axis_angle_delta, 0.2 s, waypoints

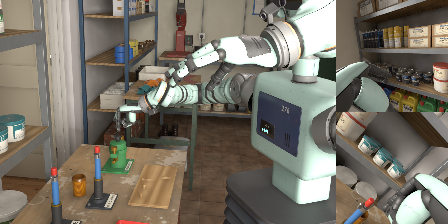R 425 -404 291, 33 -10 -94, 79 -51 34, 0, tips 17 37 67, 15 39 104, 5 37 62. L 464 306 610, 53 -52 -68, -83 -47 -29, 81, tips 13 10 103, 18 -89 104, 3 -89 105. Base. Camera 676 786 719, -32 -90 -29, -94 33 3

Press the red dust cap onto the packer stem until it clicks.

right position: -1.5 0.5 0.6; rotation: 0.32 0.94 -0.10 0.4; thumb: 0.0 0.0 0.0; index: 0.0 0.0 0.0; middle: 0.0 0.0 0.0
left position: 0.0 0.0 0.0; rotation: 0.58 0.69 0.44 0.1
base: 0.0 0.0 0.0
